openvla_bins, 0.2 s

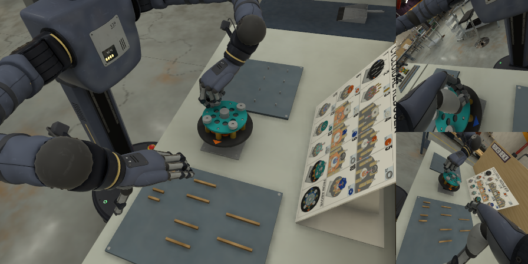R -92 113 612, 10 68 73, 77 -51 38, 96, tips 15 -26 115, 21 119 115, 4 121 117, -12 121 113, -28 117 92. L 48 -91 894, 9 68 73, 90 -37 23, 0, tips 25 -43 121, 23 -54 123, 5 -61 124, -10 -43 56, -22 -42 51. Base. Camera 707, -9 -68 -73

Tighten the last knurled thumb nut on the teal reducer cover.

128 128 128 128 128 128 255 128 128 128 128 128 128 128 128 128 128 128 128 128 128 128 128 128 128 128 130 130 0 128 128 128 128 128 128 128 128 128 128 128 128 128 128 128 128 128 128
